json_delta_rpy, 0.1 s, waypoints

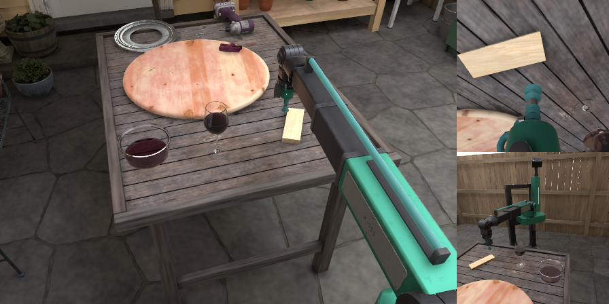R 563 -603 111, 0 0 -100, -25 97 0, 40. Camera 220 409 869, 36 -65 -67, -88 -48 -1

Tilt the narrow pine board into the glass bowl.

{"arm": {"position": {"x": -4.7, "y": -21.2, "z": -12.8}, "rotation": {"roll": -0.1, "pitch": 0.2, "yaw": -3.2}}}
